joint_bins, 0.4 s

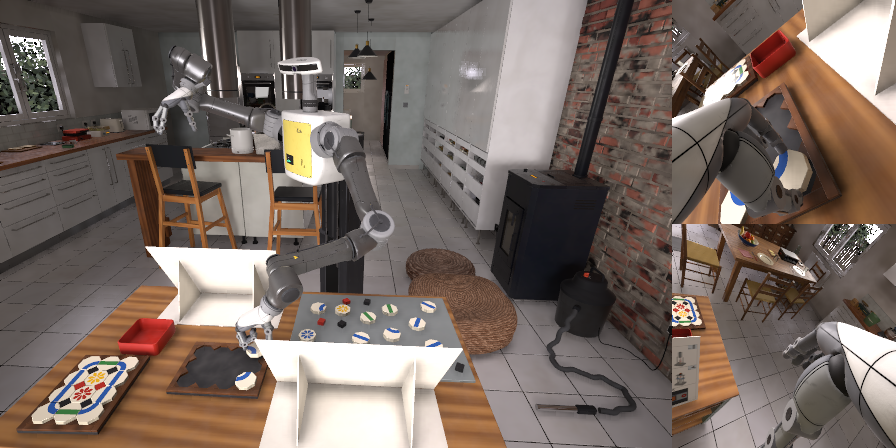R joints 94 59 -48 107 -101 102 -115, 550 -119 1444, 0 0 -100, 100 0 0, 104, tips 9 -10 133, 25 112 135, 7 113 135, -11 113 131. L joints 11 53 -18 88 70 -53 -31, 575 485 895, -2 4 -100, -81 59 4, 31, tips 13 -17 134, 17 -81 136, 7 -48 68, -11 -47 60. Torso joints 915. Base. Camera 893 1291 1609, -56 -74 -37, -80 60 1

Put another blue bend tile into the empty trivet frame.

128 128 128 128 128 128 128 255 128 128 128 128 128 128 128 128 128 128 128 128 129 125 126 122 128 131 123 40 128 128 128 128 128 128 128 128 128 128 128 128 128 128 128 128
